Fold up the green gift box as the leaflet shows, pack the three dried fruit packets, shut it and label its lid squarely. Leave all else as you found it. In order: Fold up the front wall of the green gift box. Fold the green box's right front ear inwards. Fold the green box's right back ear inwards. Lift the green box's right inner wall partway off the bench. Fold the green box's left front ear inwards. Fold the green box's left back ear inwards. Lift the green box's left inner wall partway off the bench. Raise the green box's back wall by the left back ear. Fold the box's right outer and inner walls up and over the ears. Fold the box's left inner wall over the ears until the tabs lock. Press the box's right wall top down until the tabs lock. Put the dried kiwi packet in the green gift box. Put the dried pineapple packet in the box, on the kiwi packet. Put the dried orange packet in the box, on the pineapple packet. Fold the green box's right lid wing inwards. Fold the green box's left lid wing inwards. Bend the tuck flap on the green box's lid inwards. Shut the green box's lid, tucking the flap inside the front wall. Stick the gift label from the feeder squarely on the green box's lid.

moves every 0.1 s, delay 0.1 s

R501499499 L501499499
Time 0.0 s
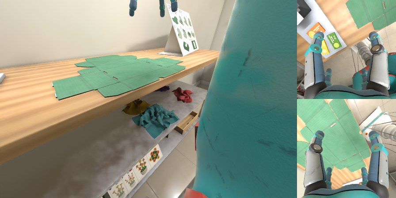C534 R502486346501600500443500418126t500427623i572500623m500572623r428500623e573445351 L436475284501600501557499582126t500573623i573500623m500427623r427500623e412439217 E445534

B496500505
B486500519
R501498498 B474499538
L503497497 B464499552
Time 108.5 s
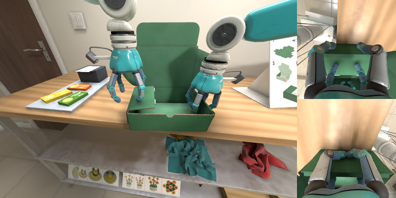C532 R545552320499600500430499428013t500491619i509500619m500517620r484500620e599479276 L489538319500600501429500570068t500542623i541500623m500460623r460500623e423456312 E512532

Rt501510494i480496485m506487494r510496496 L510507499
Rt501509493i480497484m506487493r510496495 L501502499
Rt501509494i480497485m506487493r510496495 Lm500498500r498500500
Rt501507495i483496488m506491495r506496497
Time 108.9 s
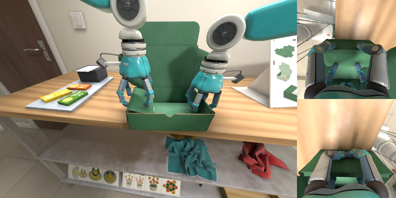C532 R544552320499600500430499428012t500491619i509500619m500517620r484500620e599479276 L492540318500600501429500570070t500542623i542500623m500458623r458500623e426458312 E512532

Rt501505497i487496491m506495497r502496499 Lr500500501
Rt501505497i485496489m506494497r502496499 L499501499t500496500m500503500r504500500
Rt501506497i484496489m506493497r504496499 L498505501500502500500t500495500m500505500r505500500
Rt501507495i482497487m506490495r507496497 L497509503500503500500t500495500r505500500
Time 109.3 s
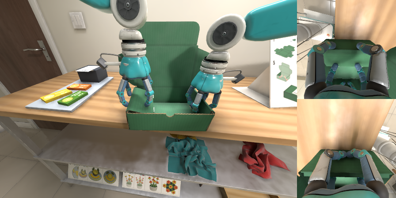C532 R544552320499600500430499428013t500491619i509500619m500517620r483500620e599479276 L492541319500600501430499571067t500539623i542500623m500459623r459500623e426458312 E512532

Rt501509494i481497485m506488494r510496495 L497511502500503500500t500501500m500505500r505500500
Rt501509494i480497485m506487494r511496495 L497512500m500505500r505500500
Rt501509494i480497484m506487493r510496495 L497512499m500505500r505500500
Rt501509494i480497485m506487493r510496495 L496510499m500505500r505500500
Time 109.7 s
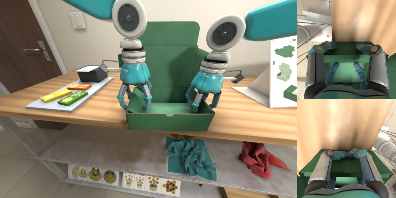C532 R544552320499600500430499428013t500491619i509500619m500517620r484500620e599479276 L491546320500600501431499573063t500540623i542500623m500463623r464500623e426461312 E512532

Rt501509494i481497485m506487493r510496495 L496509499m500505500r502500500
Rt501509494i481497485m506487493r510496495 L496507499t500495499i492500499m500507498r507500498
Rt501509494i480497485m506487493r510496495 L496506499t500493499i490500499m500508498r508500498
Rt501509494i480497485m506487493r510496495 L496505500500500500500i492500499
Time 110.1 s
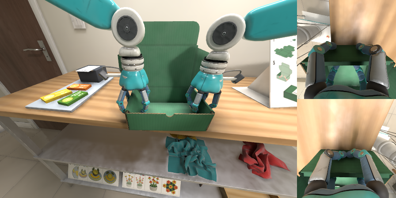C532 R544552320499600500430499428013t500491619i509500619m500517620r484500620e599479276 L490549320500600500431500573054t500536622i536500623m500468622r469500622e425463313 E512532

Rt501509494i481497485m506486493r510496495 L497503499
Rt501509495i481497486m506486494r510496496 L497501499
Rt501509494i481497485m506486493r510496495 L497500499
Rt501509494i480497484m506486493r510496495 L497500499
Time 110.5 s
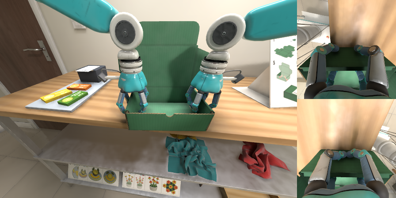C532 R544552320499600500430499428012t500491619i509500619m500517620r484500620e599479276 L489551320500600500431500573049t500533622i533500622m500471622r472500622e424464313 E512532

Rt501509494i480497484m506486493r510496495 L497500499
Rt501509494i480497485m506486493r510496495 L497499499t500499499i498500499m500504499r504500499
Rt501509494i480497485m506486493r510496495 L497499499t500493499i492500498m500510498r510500498
Rt501509495i480497485m506486493r510496495 L497498499t500492499i491500498m500511497r511500497
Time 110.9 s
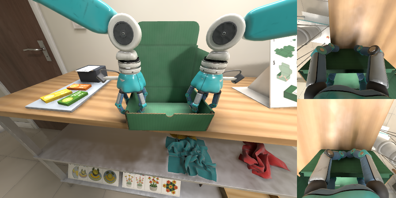C532 R544552320499600500430499428012t500491619i509500619m500517620r484500620e599479276 L488551320500600500431500573047t500532622i532500622m500472622r472500622e424464313 E512532

Rt501508495i480497485m506486493r510496495 Lt500492499i491500498m500511497r512500497
Rt501508495i480497485m506486493r510496495 Lt500493498i491500498m500512496r513500496
Rt501508494i479497484m506486493r510496495 Lt500494499i492500498m500513496r513500496
Rt501508494i480497484m506486493r510496495 L498499500t500495499i492500498m500512496r513500495
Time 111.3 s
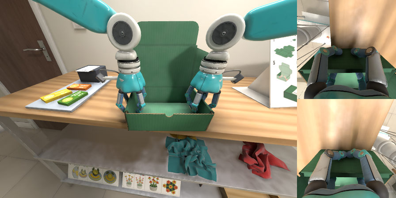C532 R544552320499600500431499428012t500491619i509500619m500517620r484500620e599479276 L488551319500600500431500573030t500523620i522500620m500479621r479500621e423464312 E512532

Rt501508495i480497485m506486493r510496495 Lt500495498i492500497m500513495r513500494
Rt501508495i480497485m506486493r510496495 Lt500494497i491500496m500514494r514500493
Rt501508495i480497485m507486493r510496495 Lt500494497i490500495r514500493
Rt501508495i480497485m507486493r510496495 Lt500493497i489500495m500514493r514500493
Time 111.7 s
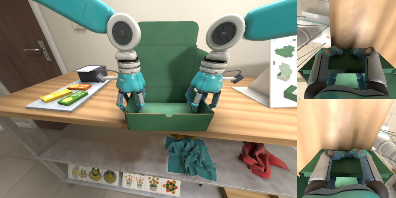C532 R544552320499600500431499428013t500491619i509500619m500517620r484500620e599479276 L488551319500600500431500573025t500521620i520500619m500482620r483500620e423464312 E512532

Rt501508495i480497485m507486493r510496495 Lt500493497i488500495
Rt501508495i480497485m507486493r510496495 Lt500493497i488500495m500513493r513500494
Rt501508495i480497485m507486493r510496495 Lt500493497i488500495r512500494
Rt501508495i480497485m507486493r510496495 Li488500494m500511494r512500494
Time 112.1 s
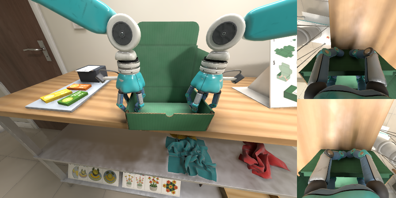C532 R544552320499600500430499428013t500491619i509500619m500517620r484500620e599479276 L488551319500600500431500573016t500517618i516500618m500487618r488500618e423464312 E512532

Rt502508495i480497485m507486492r510496495 Lt500494497i488501494m501511494r511501494
Rt502508495i480497485m507486492r510496495 Lt500492497i486501493m501512495r513501494
Rt502508495i481497486m507486493r510496496 Lt500490496i483501491m501515493r516501492
Rt502508495i481497486m507486493r510496496 Lt500488495i480501489m501517490r518501490
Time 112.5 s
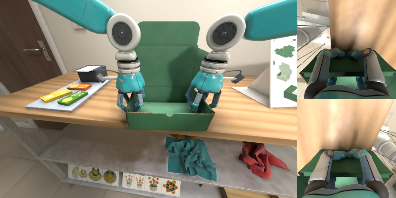C532 R544552320499600500430499428013t500491619i509500619m500517620r484500620e599479276 L488551320500600500431500573012t500515619i515500619m500489618r489500619e423464312 E512532

Rt502508495i481497486m507486493r510496496 Lt500488494i479501487m501519489r519501488
Rt502508495i480497485m507486493r510496495 Lt500487492i478501485m501520487r520501486
R498498500500501499500t502507496i484497489m507487494r508496496 L499498502500500500500t500490494i482501489m501516490r517501489
R496498503500502499500t502506496i485497490m507489494r507496497 L497498508500502500500t500492496i485501491m502514492r514501492
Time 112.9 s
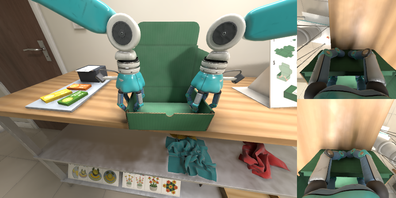C532 R544552320500600500430500429013t500491619i509500619m500517620r484500620e599479276 L488551320500600500432500573011t500514619i515500619m500489619r489500619e423464312 E512532

R493498507501504500500t502506497i486497491m507490495r505496498 L495499515500504500500t500493496i486501492m502511493r512501493
R492499511501505500500t501505498i488497492m506492497r503496499 L494499522500505500500t500494497i488502493m502510494r511502494
R492498512500505500500t501506497i486497491m506491496r505496498 L494498524500506500500t500495497i489502494m502509495r510502495e500500500
R494498510500505500500t501506497i484497489m506491496r505496498 L495498520500505500500i489502494m502508496r509502496
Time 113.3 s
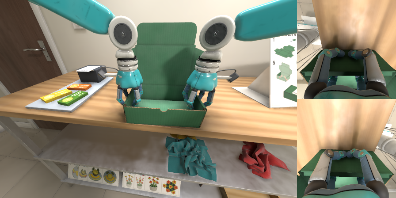C532 R541552324500600500425500434013t500491620i509500619m500517620r484500620e594480278 L485551329500600500437500578012t500515619i515500619m500489619r489500619e422465312 E512532

R496498506t501506497i484497489m506491496r505496498 L497498512501503500500t500495498i489502494m502507496r508502496
R498499502500501500500t501505496i484497489m506491496r505496498 L499499504i489502494m503507496r508502496
Rt501505496i485497489m506492496r504496498 Lt500497499i492502496m503504498r505502498
Rt501505497i485497490m507492496r504496498 Lt500499499i495502497m503500500r501502499
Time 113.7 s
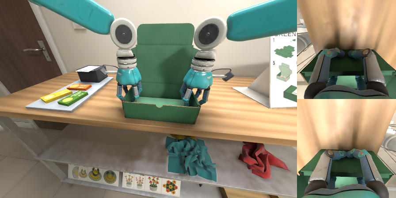C532 R540552326500600500423500436013t500491619i509500619m500517620r484500620e592480279 L484551332500600500440500580012t500515620i515500619m500489619r489500620e422465312 E512532

Rt501505497i486497491m507492496r504496498 Li495502497m503500500r501502499
Rt501503498i492498495m503495498r502498499 Lt500499500i497501499m502501500r501501500
Rt500501500i499500500m500499500r501500500 Lt500499500i499500500m500501500r501500500
Rt500499500i501500500m500501500r499500500 Lt500501500i501500500m500499500r499500500
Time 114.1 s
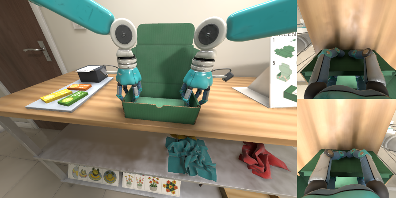C532 R540552326500600500423500436014t500490620i509500619m500517620r483500620e592480279 L484551332500600501439500580014t500516620i516500620m500488620r488500620e422465312 E512532

Rt500497500i503500500m500503500r497500500 Lt500502500i502500500m500498500r498500500
Rt500496499i503500499m500504500r496500500 Lt500504500i503500500m500496500r496500500
Rt500489501i511500501m500509501r491500501 Lt500508501i509500501m500489501r488500501
Rt500481502i520500503m500517502r483500502 Lt500513502i515500502m500483502r482500502
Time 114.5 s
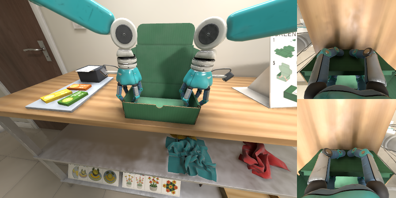C532 R540552326500600500423500436025t500484620i514500619m500522621r479500620e592480279 L485551332500600501439500580024t500521620i520500620m500484620r483500620e422465312 E512532

Rt500480503i522500503m500518502r485500502 Lt500510502i511500502m500486502r486500502
Rt500489502m500516502r491500502 Li506500502m500491502r491500502
Rt500498501i505500501m500511501r498500501 Lt500502501
Ri499500501m500503501r501500501 Lt500501501i501500501m500498501
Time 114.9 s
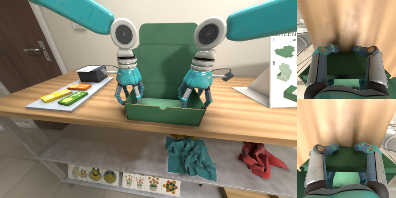C532 R540552326500600500423500436061t500467623i534500622m500541623r465500623e592480279 L485551332500600500439500580047t500531623i531500623m500470622r469500623e422465312 E512532

Rm500494500
Rm500490500r502500500
Rm500491500r502500500 Lm500499500
Rr502500500
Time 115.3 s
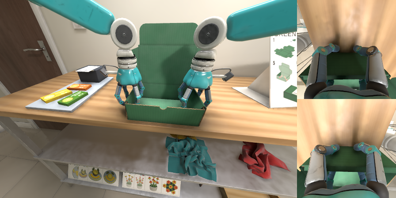C532 R540552326500600500423500436054t500468623i532500623m500536624r466500623e592480279 L485551332500600500439500580049t500531623i531500623m500469623r469500623e422465312 E512532

Rt500501500i497500499m500497499r503500499
Rt500505499i492500498m500493498r508500498
Rt500507498i490500497m500491497r509500497 L502497499
Rt500505499i494500499m500494499r506500499 L506492497
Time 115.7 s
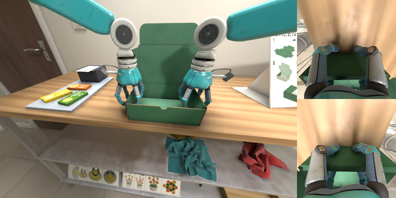C532 R540552326500600500423500436045t500471622i527500622m500530622r472500622e592480279 L485551332500600500439500580049t500531623i531500623m500468623r469500623e422465312 E512532

L508484495
Rt500500501i499500501m500500501r500500501 L505474496
Ri501500501m500502501r498500501 L501469499500496500500
Rt500499501 L501472499500486500500
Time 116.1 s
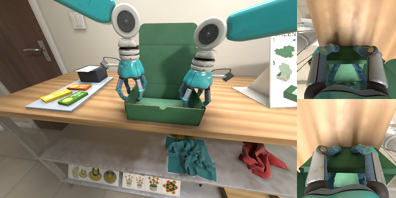C532 R540552326500600500423500436043t500473623i526500623m500529623r473500622e592480279 L487541331500600501438500578049t500531623i531500623m500468623r469500623e422460312 E512532

Rt500499500i501500500m500502500r498500500 L502478499500473500500e500486498
Ri501500500m500502500 L502486499500459500500e502487498
Rt500499500i501500500 L502493499500455500500e504492499
Ri501500500 L502498499500464500500e504497500
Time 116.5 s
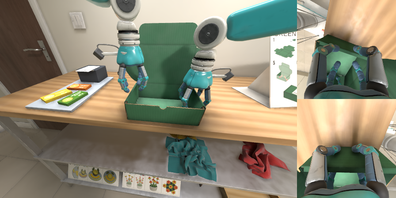C532 R540552326500600500423500436046t500471623i527500623m500531623r471500622e592480279 L488535331500600501406500535049t500531623i531500623m500468623r469500623e423455311 E512532

Ri501500500r499500501 L501503499500476500500
Ri501500500 L500508499500489499500
L500512499
Rm500501500 L500512499500500500500
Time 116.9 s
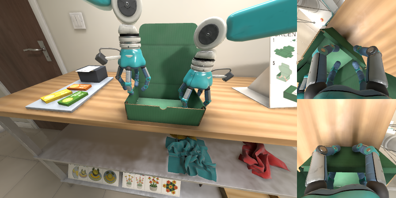C532 R540552326500600500423500436047t500471623i528500623m500531623r470500623e592480279 L488538331500600500401500514049t500531623i531500623m500468623r469500623e424456312 E512532

L499513499
Li501500502
Lr500500501
Li501500503
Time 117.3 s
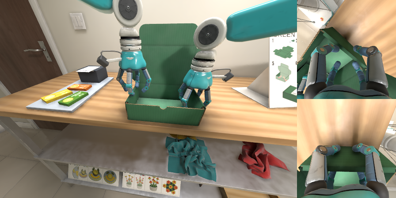C532 R540552326500600500423500436048t500471623i528500623m500532623r470500623e592481279 L489539331501600501401500514049t500531623i531500621m500468623r469500622e424457312 E512532

Lr499500502
hold
Li502500503
R500499500500501500500t500504499i495500499m500494499r506500498 Li502500504r499500502
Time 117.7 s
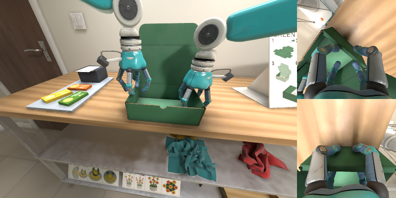C532 R540552326500600500423500436048t500471623i528500623m500532623r470500623e592481279 L489539331500600501401500514049t500531623i531500622m500468623r469500622e424457312 E512532

R500498498500503500500t500512495i483500493m500482494r518500493
R501498497500504500500t500520491i472500486m500471487r529500486
Rt500521490i470500483m500471485r528500485 Li503500503
R499498499t500514493i477500486m500483490r519500489
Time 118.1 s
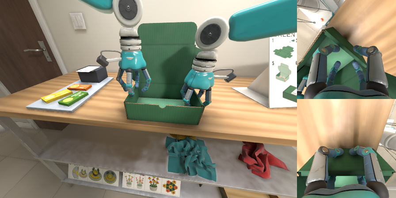C532 R541552325500600500421500439013t500486617i514500617m500513616r488500616e593480279 L488541331500600500401500514049t500531623i533500625m500468623r467500624e424458312 E512532

R501497498t500510496i480500489m500485493r516500492 Li500500499r501500499
R503496496t500508497i482500491m500487495r514500494 Li499500498
R502497497t500509496i481500490m500487493r515500492 Li499500498
R502498498t500510495i481500488m500486492
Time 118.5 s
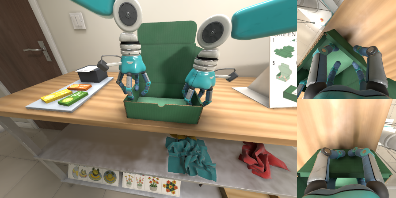C532 R541551325500600500420500439013t500487618i514500619m500513618r488500618e594480278 L488541331500600500401500514049t500531623i532500624m500468623r469500623e424459312 E512532

Rt500510494i480500487m500485491r516500490
R503498498t500511493i478500485m500483489r518500488 Lr499500500
hold
hold
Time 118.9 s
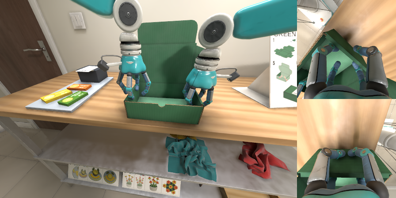C532 R542551324499600500420500439012t500487618i514500619m500513618r488500618e595480278 L489542331500600500401500514049t500531623i532500623m500468623r469500623e424459312 E512532

Rt500511493
hold
Lr498500500
hold
Li499500500
hold
R502499501504500499500t500507496i483500490m500488493r513500492
R502498504513501496500t500503499i489500494m500494497r507500496
R502497506521502493500t500499500i494500497m500499499r502500498
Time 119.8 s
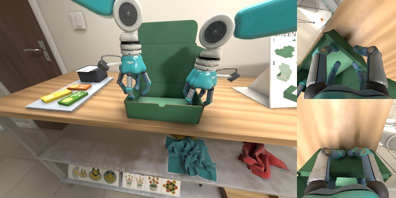C532 R542551325502600508420507440013t500487619i514500619m500513618r487500618e596479277 L489541331500600500401500514049t500531623i531500623m500468623r468500623e424459312 E512532

R502496507524501492500t500498501i497500499m500502501r500500499
R502496508524501493500t500496501i500500501m500504502r499500500 Li501500500
R502497507525501493500t500496502i502500501m500505503r497500501 Lr501500500
R502497505525501493500t500496501i503500501m500505502r498500501 Li502500500
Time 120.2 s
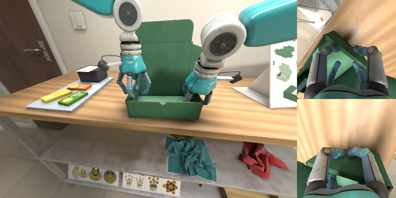C532 R542549330513590543422536449020t500483620i514500620m500517619r483500620e597477277 L489541331500600500401500514049t500531623i530500623m500468623r467500623e424459312 E512532

R502497504525501493500t500497501i503500501m500504501r498500501 Li503500500
R502497503525501493500t500498501i503500501m500504501
R502497503525501493500t500498501e492510502
R501498503521501495500i502500501m500502501r501500500 Li503500501
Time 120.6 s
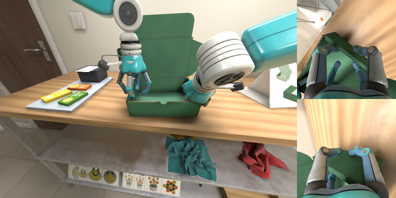C532 R543548332520570568426557464027t500480621i517500621m500521621r478500622e596480278 L489541331500600500401500514049t500531623i530500622m500468623r468500623e424458312 E512532

R501498502512500497500 Li503500501
Li503500501
Ri501500500m500501500 Li503500501
Rr501500499
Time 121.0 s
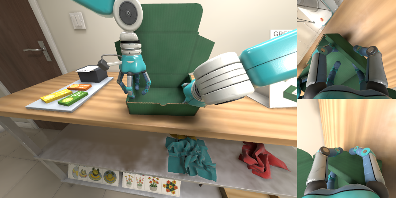C532 R543547333522559578428564472030t500479622i518500621m500523621r478500622e594482278 L489541331500600500401500514049t500531623i532500623m500468623r468500623e424458312 E512532

Ri501500500 Li503500501
hold
Ri499500500m500499500r502500499
Rt500505498i492500497m500492497r510500497
Rt500511495i485500492m500484493r518500492 Li502500501
Rt500512494i484500491m500482491r520500490
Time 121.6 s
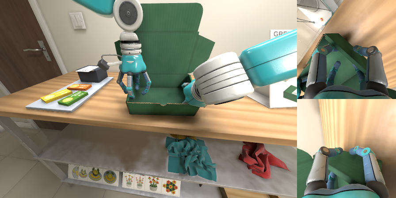C532 R543547333522559578428564472025t500482621i515500620m500520621r479500621e594482278 L489541331500600500401500514049t500531623i532500623m500468623r468500623e424458312 E512532

Rt500510496i487500493m500483492r520500490
hold
Ri488500494m500484492
Rt500504498
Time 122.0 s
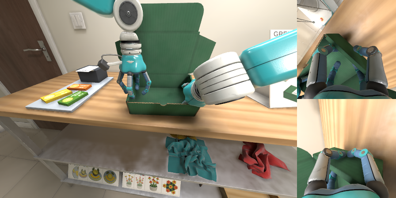C532 R542547332521559578428563471014t500490618i510500618m500517620r483500621e594482278 L489541331500600500401500514049t500531623i531500623m500468623r468500623e424458312 E512532

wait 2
R504502500t500503499i491500495m500487494r516500492 Li503500500
R504505500t500500501i494500497m500490496r512500494
R503507500501502499500t500498501i497500499m500493498r509500496
R504509500t500497501i499500500m500496499r507501497
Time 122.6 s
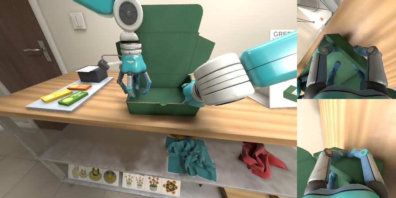C532 R542547333521559578428563472015t500488619i510500619m500517620r483500621e594482278 L489541331501600501401500514049t500531623i530500623m500468623r468500623e424459312 E512532

R504511500i500501500m500498499r505501498 Li505500501
R504512500t500497501i501500500m500499499r504500498
R504512500i502500501m500499500r503500499
R504512501t500498501i502500501m500500501 Li506500501
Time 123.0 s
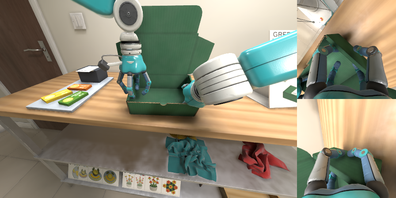C532 R542548333521560577427562471019t500485620i512500619m500517620r482500621e594483278 L489541331501600501401500514049t500531623i530500623m500468623r468500623e424459313 E512532

Rr502500499
Rt500499501m500501500 Li506500501
Ri501500501
hold
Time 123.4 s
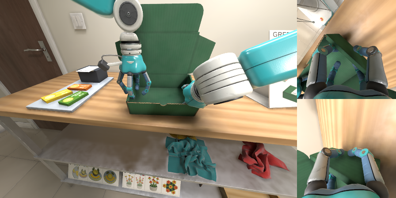C532 R542548332521561576427562470021t500484621i513500620m500518621r482500621e594483278 L489541331501600501401500514049t500531623i531500623m500468623r468500623e424459313 E512532

Rt500501500i499500500m500498500r504500499
Rm500498500
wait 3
R504513503
R504515503
R504516503
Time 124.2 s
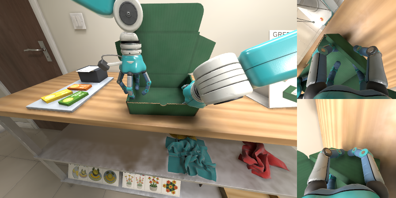C532 R542549332521561576427562470019t500484621i513500620m500517621r482500621e594483278 L489541331501600501401500514049t500531623i532500623m500468623r468500623e424459313 E512532

hold
hold
hold
L498501502
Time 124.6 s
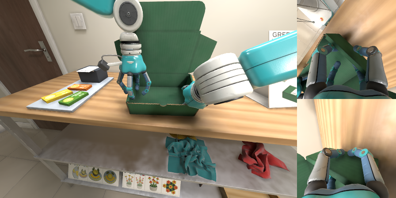C532 R542549332520562575427561469019t500484621i513500620m500517621r483500621e594483279 L489541331501600501401500514049t500531623i533500623m500468623r468500623e424459313 E512532

hold
hold
Li503500500
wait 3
Li502500500
R504512505
R504509505 Li502500501
R504506505
R504503505
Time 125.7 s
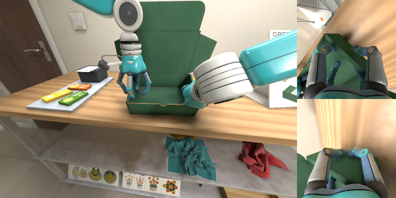C532 R542549332521562576427561469019t500484621i513500620m500517621r482500621e594483278 L489541331500600501401500514049t500531623i533500623m500468623r468500623e424459313 E512532

R504502504r503500499
R504502503 Li501500500
hold
Li501500500
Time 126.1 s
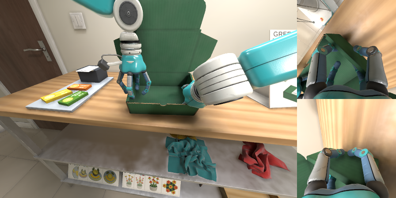C532 R542548332521560577428563471020t500484621i513500620m500517621r482500622e594483278 L489541331500600500401500514049t500531623i532500623m500468623r468500623e424458312 E512532

hold
R504503502
Li501500501
hold
hold
hold
hold
hold
hold
hold
hold
Li502500500
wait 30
